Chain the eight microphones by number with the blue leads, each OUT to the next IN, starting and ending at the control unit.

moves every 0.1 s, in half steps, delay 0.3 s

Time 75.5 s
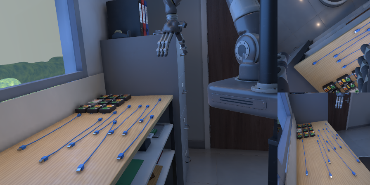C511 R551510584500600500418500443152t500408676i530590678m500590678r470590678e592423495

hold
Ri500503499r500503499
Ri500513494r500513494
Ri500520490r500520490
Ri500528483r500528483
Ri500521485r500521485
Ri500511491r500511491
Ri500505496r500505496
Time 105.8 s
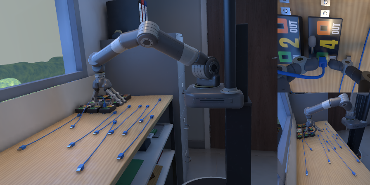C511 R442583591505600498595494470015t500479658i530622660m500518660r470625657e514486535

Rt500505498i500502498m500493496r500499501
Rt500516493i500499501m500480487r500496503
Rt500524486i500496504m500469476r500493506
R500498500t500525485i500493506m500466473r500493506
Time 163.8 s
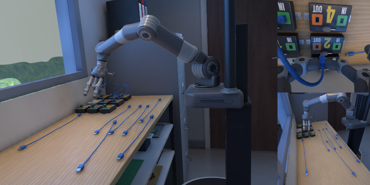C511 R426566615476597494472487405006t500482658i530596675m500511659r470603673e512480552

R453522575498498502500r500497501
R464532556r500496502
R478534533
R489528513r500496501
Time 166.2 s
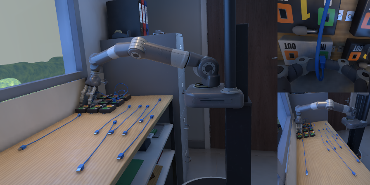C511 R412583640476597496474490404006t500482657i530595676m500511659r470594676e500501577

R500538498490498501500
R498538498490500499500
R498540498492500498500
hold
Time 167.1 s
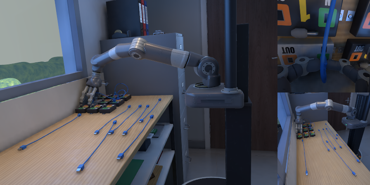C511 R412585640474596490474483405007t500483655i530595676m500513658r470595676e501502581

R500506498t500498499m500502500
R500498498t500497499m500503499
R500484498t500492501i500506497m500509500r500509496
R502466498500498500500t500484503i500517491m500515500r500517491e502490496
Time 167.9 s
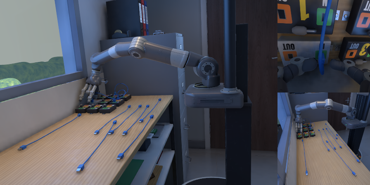C511 R413577639475596487478482404037t500467658i530611668m500528660r470613666e502499581

R556436473502460496500t500501500r500505496
R566444472504454496500i500504497
R572454468504448496500
R576464465504444496500r500502498
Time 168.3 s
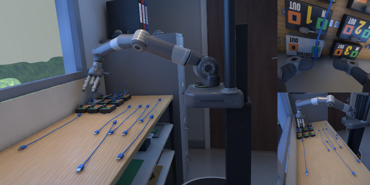C511 R421564635479596484498483401038t500468658i530623659m500529660r470624657e507488577

R578474463504442496500
R584486463504440496500
R587496461504438498500
R587500461504438498500
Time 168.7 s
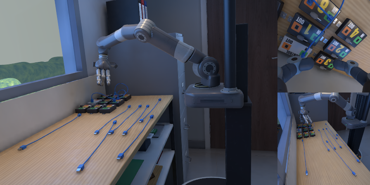C511 R438556627487597481538487408038t500468658i530625657m500529660r470622660e514476569

R585504461506438498500
R578518467506444498500e531476454
R570534470504450498500e523486457
R556552475502458500500e512496467
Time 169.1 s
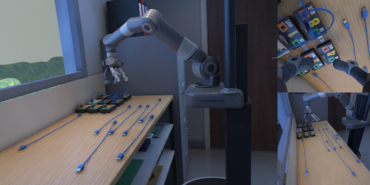C511 R459556618497598482579492440038t500468658i530625657m500529660r470622659e523466558

R547568479502466500500
R543578483502470500500
R537580482502472500500
R531572486502478500500
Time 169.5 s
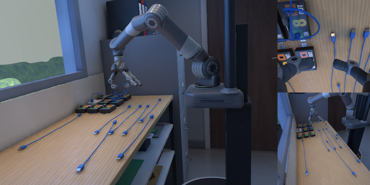C511 R471569612501599483594493466038t500468658i530625657m500529660r470622659e526465551

R525562490502484500500
R514544495502490500500
R506524498
R502510500
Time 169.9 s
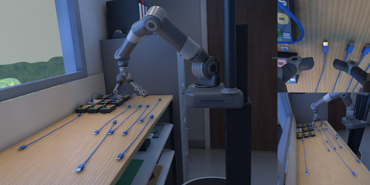C511 R477582610503599485598494481038t500468658i530625657m500529660r470622659e523468547

hold
hold
hold
R500508498514500497500t500505500m500495500
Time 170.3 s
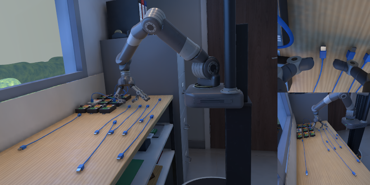C511 R478586609503599485598494482038t500468658i530625657m500529660r470622659e522469547

R502518498526498496500
R502526498534498494500t500505500m500495500
R502530500536498494500t500503500m500495500
R500524500524498496500t500503500m500495500
R500516500510500499500m500495500
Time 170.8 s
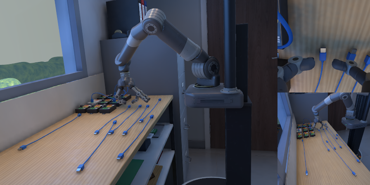C511 R478589609506600498598494482030t500472658i530625657m500525660r470622659e522474537

Rt500503500m500495500
Rt500504500m500495500r500502498
Rt500504500m500495500
R500504500t500504500m500495500
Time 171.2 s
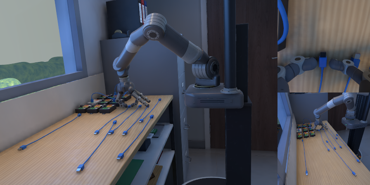C511 R478593610508599512598494481021t500475658i530625657m500520660r470623658e522478529

Rt500504500m500495500
Rt500502499m500496498
Rt500506497i500496503m500489494r500498501
Rt500510494i500493506m500483490r500494505
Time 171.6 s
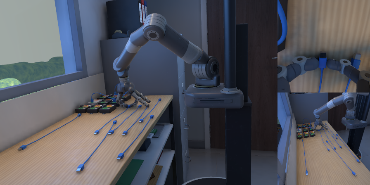C511 R478593610509599512598494481013t500478658i530625657m500515660r470623659e522478529

R500502500t500511495i500493506m500482490r500491507
R498500500t500511495i500492506r500490508
R498494502i500492506r500490508
R496486498502496502500i500492506m500482490r500492506
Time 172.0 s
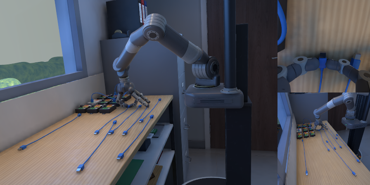C511 R479593610509599512598493481010t500480657i530620661m500513659r470621660e521479529

R489478485502490502500t500511494i500492505r500493505
R478474471500482500500i500493505
R465478452500472498500e518496475
R454486435500462498500i500496502r500498501e518502469
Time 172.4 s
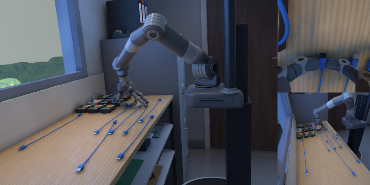C511 R478591609509599513598493483010t500480657i530611668m500513660r470612668e523477528

R447494425500454496500i500501499
R443498420500452496500i500502499r500498501
R441502418500452496500i500498501r500496502
R443504420500452496500i500497501r500496502
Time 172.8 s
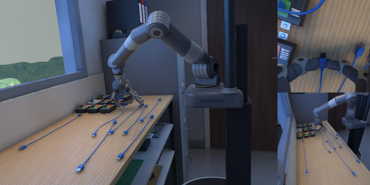C511 R469587598508599515599491508010t500480657i530604673m500513660r470607671e527477523

R448510429500458496500i500499500r500496502
R459516443502466498500i500498501r500496502
R472522462500478500500i500495502r500496502
R485524479500488500500
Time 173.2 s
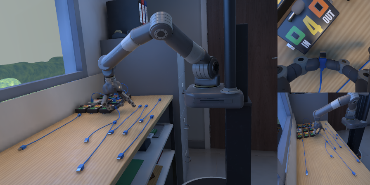C511 R456587580505598518590487543010t500480657i530603673m500513660r470603673e528480518

R492518494i500496502r500497501
R498512498i500496502r500497501
hold
Rr500496502
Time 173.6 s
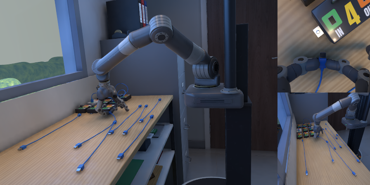C511 R450592573504598520582486556010t500480657i530598675m500513660r470599675e527483516

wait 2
Rt500507497m500488494r500497501
R502500500t500502499m500497499r500499500
Rt500499500m500501500r500501500
R500498500t500497500m500502500
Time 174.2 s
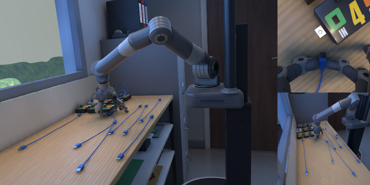C511 R450593573504598520582485556010t500480657i530595676m500513660r470598675e526484516

R500492502t500496500m500502499
R500484502t500495500i500504498m500506499r500502499
R500476500498510500500t500488501i500516491m500514499r500513492
R500472500496522498500t500492500i500517491m500512500r500516490
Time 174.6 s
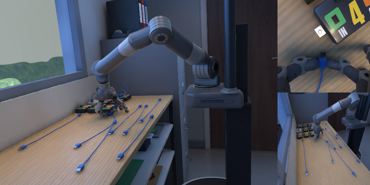C511 R450592573504598520582486556015t500478658i530595676m500516660r470600674e527483516

R500478500494542498500t500495500i500516490r500516489
R500484500490562497500i500514490r500513490
R500492500488578499500i500510492r500509492
R500498500486588501500i500508493r500506495
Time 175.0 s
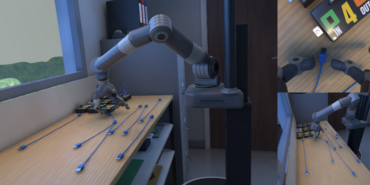C511 R451587573508598516591486540036t500469658i530612667m500528660r470614665e526482518

R502500498484590503500
R502500500486592505500i500505496r500502499
R500500500488592507500
R500500498489590509500e510484505
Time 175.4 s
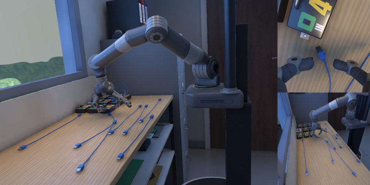C511 R451586572512599499597489479037t500468658i530621661m500529660r470624657e522481525

R500500500491590511500i500501499
R500500498493590514500
R500498498495590514500
R502498498497590514500e537492460
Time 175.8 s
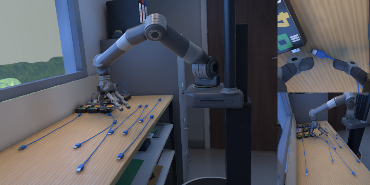C511 R451586571501599488567490426037t500468658i530625657m500529660r470625657e524477526

R502500500501590514500
R500502500503590514500
R500500500505586512500
R500500500507580510500
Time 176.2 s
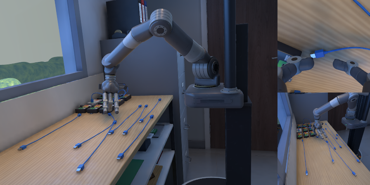C511 R450586571482598491504491400037t500468658i530625657m500529660r470625657e532475518

R498500498509574509500e528548430
R498500498510570507500
R500500500508556504500
R500500500506538504500
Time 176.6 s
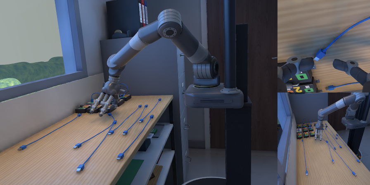C511 R450586572473595513438493422037t500468658i530625657m500529660r470625657e539482504

R500500500504522502500
hold
hold
R500502502500500500500t500501500
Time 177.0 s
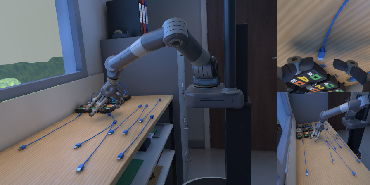C511 R450586572476594525417494444037t500468658i530625657m500529660r470625657e541490497

R500510502500506500500t500505500m500495500
R500520502500512500500
R500528504500514500500t500505500
R500530502500512500500m500495500
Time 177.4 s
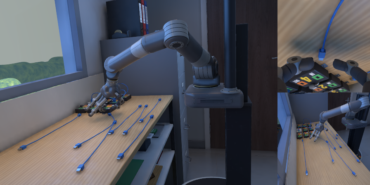C511 R450586572477594526416494446037t500469658i530625657m500529660r470625657e540491497

R500524500t500503500m500495500
R500514502500502500500
R502506502t500503500m500495500
Rt500503500m500495500
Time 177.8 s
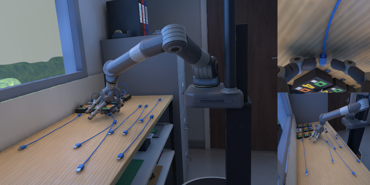C511 R450592572480594528411494455026t500474658i530625657m500523660r470625657e538495496

Rt500503501
Rt500503501m500495501
Rt500504501m500495501
Rt500500501m500499500
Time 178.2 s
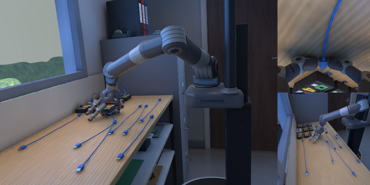C511 R450593573480594528411494455017t500477657i530625657m500517660r470625657e538496496

Rt500507496i500497503m500488492r500498501
Rt500515491i500493506m500476482r500495504
Rt500521487i500493506m500468475r500493506
R500496500i500492506m500469477r500492506
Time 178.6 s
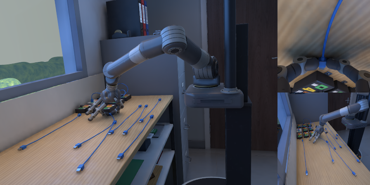C511 R450593573480594528411494455012t500479657i530624657m500514660r470624658e538496496

R502486502t500521488i500492506m500468477r500492506
R500476504496492498500i500492506r500492506
R498468504490482493500t500519489i500492506m500469478r500492505
R495462510485470489500t500516491i500492505m500473482r500492505
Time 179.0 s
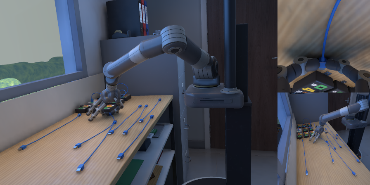C511 R450592573479594528411494455009t500480656i530617663m500513659r470614665e538495496

R495460512479456483500t500517490i500492505m500471480r500492505
R493462514474446474500t500519488i500492505m500468477r500492505
R491466515474440470500t500520488i500492505m500467476r500492504
R489470517476436466500i500493504r500495502e434488600
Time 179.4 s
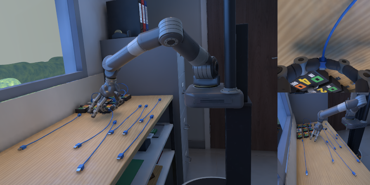C511 R449584574483598513423495436009t500481657i530607670m500513659r470605671e534483507

R489474517478434463500m500467475r500497501e430512596
R489482517484436461500r500496501
R491488517489436459500
R491494515495436458500
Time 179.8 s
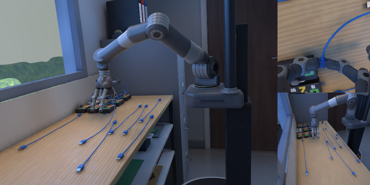C511 R448577576507599492460496408009t500481657i530599675m500513660r470598675e521480529

R491498517499438458500
R491500515505438458500
R493500516511436459500
R493500514514436461500
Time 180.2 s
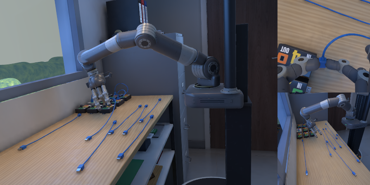C511 R447575580540591499507496400009t500481657i530599675m500513659r470594676e508491543

R491502513518436463500
R493502514524436465500
R493500514530436470500
R493500512534438474500
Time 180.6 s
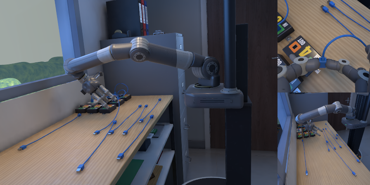C511 R445574585558575532553496415009t500481657i530599675m500513659r470594676e501507544

R493500512533438478500
R493502512531444482500e551532387
R493502510527454488500e555546395
R496504508520470495500e545540425
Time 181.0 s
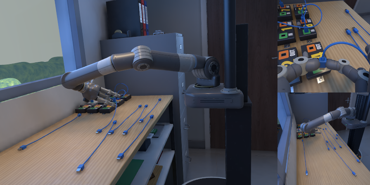C511 R443574589547551572585497447009t500481657i530598675m500513659r470594676e506515525

R498502504512482499500e527528456
Rt500519488i500498501m500469477
Rt500516491i500496502m500473482r500496502
Rt500513493i500494503m500477486r500493503
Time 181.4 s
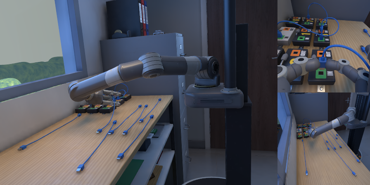C511 R442574592530537588595497469009t500481657i530598675m500513659r470594676e514523509

Rt500510495m500482490
R500502500t500509496i500499500m500484491r500499501
R500510500502500500500i500501499r500503499
R500520502r500505498e500526496
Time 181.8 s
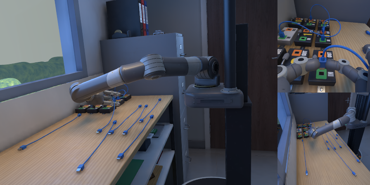C511 R442574591529537588595497470009t500480657i530594678m500513660r470588678e514523508

R500528502502500498500e502538494
R500532500e498536498
R500528500t500511495m500482490r500502499
R500520500
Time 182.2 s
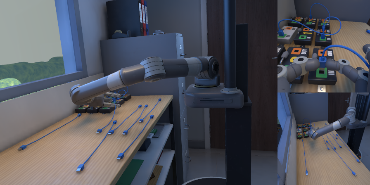C511 R442579592530535589595497470010t500480657i530594677m500513660r470592677e514528508

R500514500
R500514502t500513493m500479487
Rt500515492m500476485r500501500
Rt500517491m500473482
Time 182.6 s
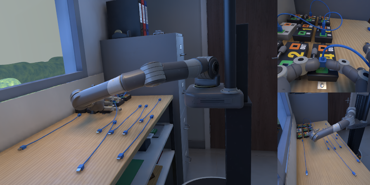C511 R442582591530535589595497470010t500480657i530594677m500513660r470594676e514532508

R500508502t500519489m500470479
Rt500521488m500467476
R500500500t500522486m500466474
hold
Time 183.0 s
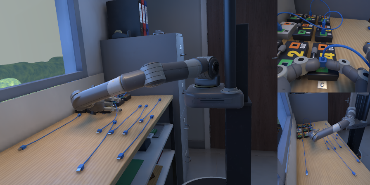C511 R442583591530535589595497470009t500481657i530594677m500513660r470595676e514532508

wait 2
R500504502
R500508502498500500500t500518490i500506497m500472480r500505497
R502508502496500502500t500507496i500517491m500489492r500517491
R502508502496500502500t500497500i500523486m500505499r500524485
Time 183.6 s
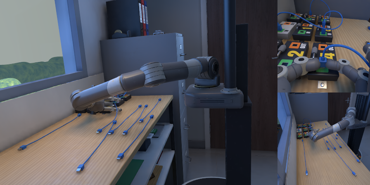C511 R442583591530535589595497469009t500481657i530594677m500513660r470595676e514532508

Rt500495501i500517489m500509500r500520487
R500506500496500500500t500494501i500513490m500509501r500515489
R500500500490500501500t500495501i500509492
R500498502484500505500t500498501m500502501
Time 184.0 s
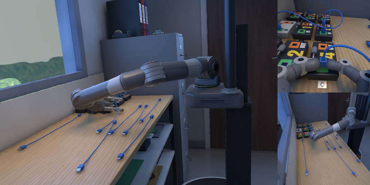C511 R442584592529537588595497469015t500479657i530615665m500518659r470617664e514531508

R502496502471502508500
R502496502459502511500t500501500m500499500
R502494504449502515500r500502498
R502496504445502517500
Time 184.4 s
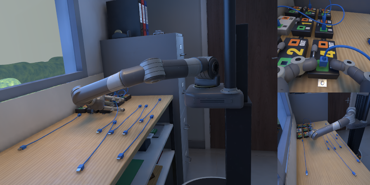C511 R442584592528553580595496469025t500475658i530624657m500523660r470623658e514524509

R500496504443502516500
R502496504441502514500
R502496504441502514500
R502498504443504514500
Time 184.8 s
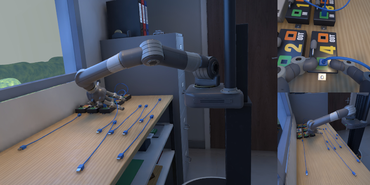C511 R442584592521580555595496470023t500476658i530624657m500522660r470623659e515502516

R500498502445504513500
R500498502451504511500
R502498502465502508500
R502498500478502505500
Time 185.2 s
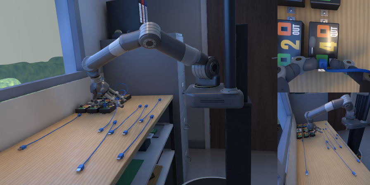C511 R442584591512598516595493470023t500476658i530624657m500522660r470623659e515484534

R500500500
R500500502496500502500
hold
hold
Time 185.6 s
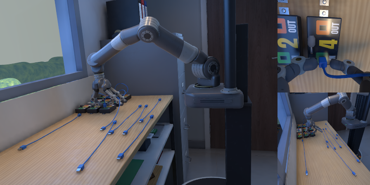C511 R442584591508600498595492469023t500476658i530624657m500522660r470623659e515480543

hold
R500500500
R500498500
hold
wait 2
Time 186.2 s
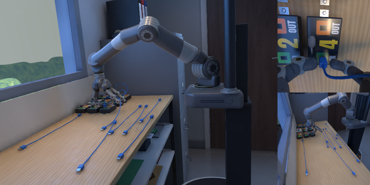C511 R442584591507600497595492470023t500476658i530624657m500522660r470623659e515479544

Rt500504500m500495500r500502498
hold
Rt500504500m500495500
Rt500503500m500495500
Rt500503500m500495500
Rt500503498i500500501m500493497r500502498
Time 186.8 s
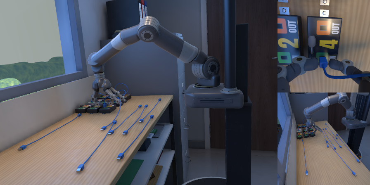C511 R442583591507600498595492470016t500479658i530624657m500518660r470622659e515479544

Rt500513493i500497503m500479487r500499500
Rt500521486i500493506m500467475r500496503
R500498500t500524484i500493506m500464471r500494505
R502492500i500492506m500465473r500494504
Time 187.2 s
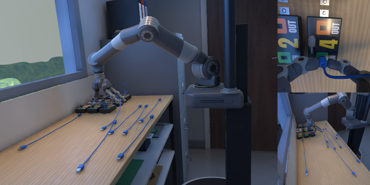C511 R442583591507600498595492470011t500481658i530624657m500515660r470620661e515479544

R502482502t500524484i500492506r500496503
R500468504i500492506r500496503
R499452514t500525484i500492505m500464472r500495503
R494442526i500492505r500497502
